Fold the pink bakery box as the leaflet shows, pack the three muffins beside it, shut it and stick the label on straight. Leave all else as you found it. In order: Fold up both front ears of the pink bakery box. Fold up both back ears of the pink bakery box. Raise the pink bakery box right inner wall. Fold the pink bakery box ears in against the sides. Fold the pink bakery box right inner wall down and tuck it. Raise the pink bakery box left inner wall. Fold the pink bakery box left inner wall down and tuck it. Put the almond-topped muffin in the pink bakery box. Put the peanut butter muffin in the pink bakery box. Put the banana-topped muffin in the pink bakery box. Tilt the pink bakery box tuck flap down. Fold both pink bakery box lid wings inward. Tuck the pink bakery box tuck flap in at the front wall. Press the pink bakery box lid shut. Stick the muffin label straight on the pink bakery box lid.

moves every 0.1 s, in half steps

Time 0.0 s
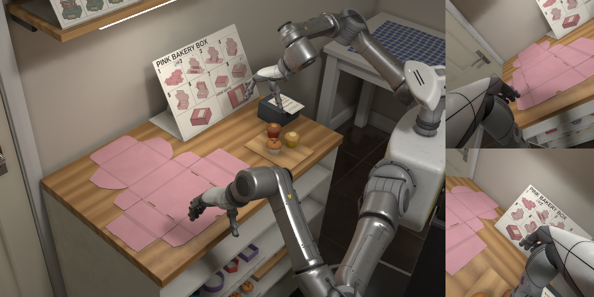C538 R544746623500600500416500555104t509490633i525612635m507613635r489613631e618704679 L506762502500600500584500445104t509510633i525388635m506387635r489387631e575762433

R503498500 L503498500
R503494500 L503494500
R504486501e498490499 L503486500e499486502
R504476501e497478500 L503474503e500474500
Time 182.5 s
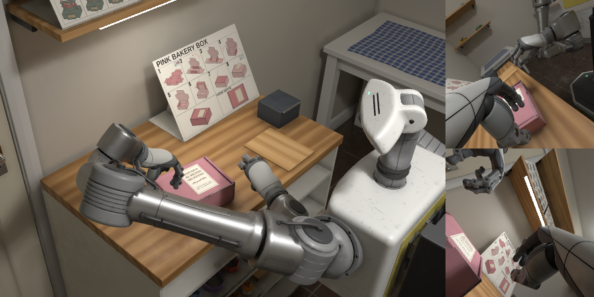C538 R528755547484552584453421539013t516536634i525565635m507565635r489543571e608794537 L470752523502600502420503440045t514480634i525419635m507418635r489457571e457671431

hold
hold
hold
L502498501
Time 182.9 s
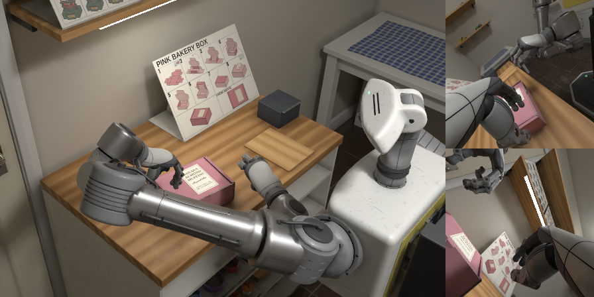C538 R528755547484552584453421539013t516536634i525565635m507565635r489543571e608794537 L470752523502600502420503440045t514480634i525419635m507418635r489457571e457671431

hold
L503498503
hold
hold
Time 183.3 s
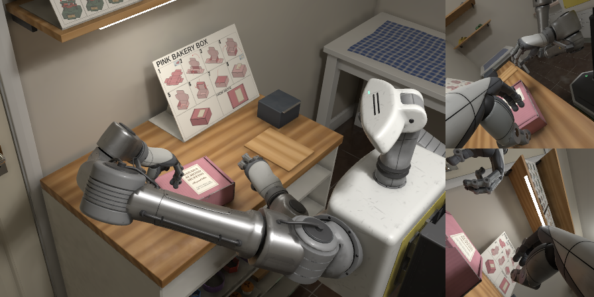C538 R528755547484552584453421539013t516536634i525565635m507565635r489543571e608794537 L470752523502600501420503440045t514480634i525419635m507418635r489457571e457671431

hold
hold
hold
hold
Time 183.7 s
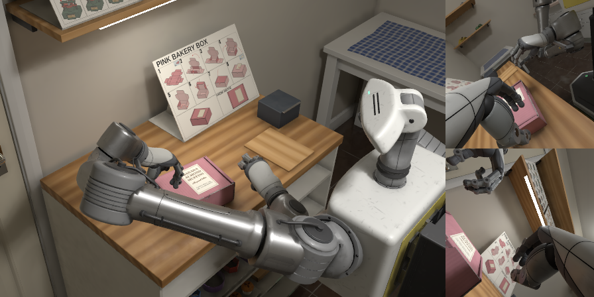C538 R528755547484552584453421539013t516536634i525565635m507565635r489543571e608794537 L470752523502600501420503440045t514480634i525419635m507418635r489457571e457671431

hold
hold
hold
hold
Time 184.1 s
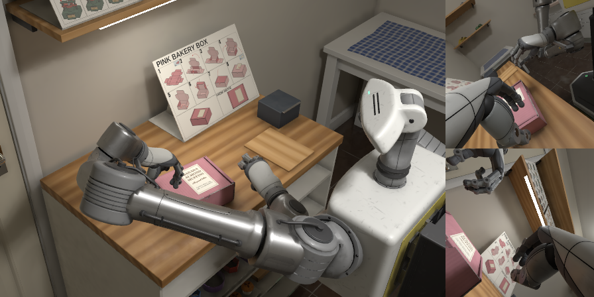C538 R528755547484552584453421539013t516536634i525565635m507565635r489543571e608794537 L470752523502600501420503440045t514480634i525419635m507418635r489457571e457671431

done
